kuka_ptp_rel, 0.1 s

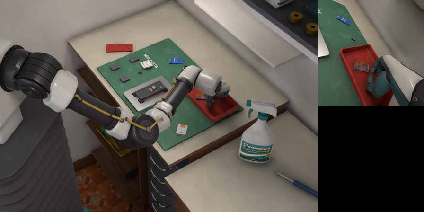R joints 13 45 75 47 -56 -7, 483 -547 903, 0 0 -100, 100 -8 0, 4, tips 18 33 107, 18 59 109, 6 45 65, -10 42 58, -22 41 53. Torso joints 442. Base. Camera -716 -800 2172, 64 25 -73, 35 -94 -1

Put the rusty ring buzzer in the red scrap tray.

PTP_REL {A1 0.09, A2 -0.08, A3 -0.11, A4 -0.05, A5 0.00, A6 -0.08}
GRIP(0.0)
